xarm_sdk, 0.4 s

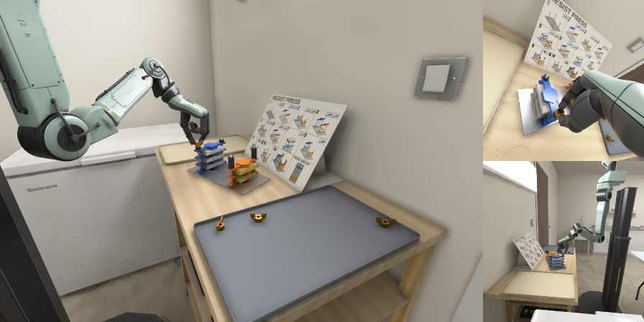R 439 204 140, 0 1 -100, 92 -38 0, 2, tips 10 39 147, 23 68 148, 8 53 87, -14 49 78. Base. Camera 247 -593 373, 39 84 -37, 90 -42 -2
arm.set_servo_cartesian([439.3, 203.8, 139.7, -180.0, -0.4, 67.5])
arm.set_gripper_position(16)
arm.move_thumb(9.9, 39.2, 147.2)
arm.move_index(23.2, 68.2, 148.3)
arm.move_middle(8.2, 52.7, 86.8)
arm.move_ring(-13.8, 48.5, 77.6)
base.move(0.0, 0.0, 0.0)

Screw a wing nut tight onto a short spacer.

arm.set_servo_cartesian([438.4, 201.8, 149.0, -180.4, -0.1, 96.5])
arm.set_gripper_position(144)
arm.move_thumb(20.4, 28.9, 149.1)
arm.move_index(19.3, 84.2, 150.4)
arm.move_middle(7.4, 52.7, 89.4)
arm.move_ring(-13.8, 48.4, 79.1)
base.move(0.1, 0.0, 0.0)
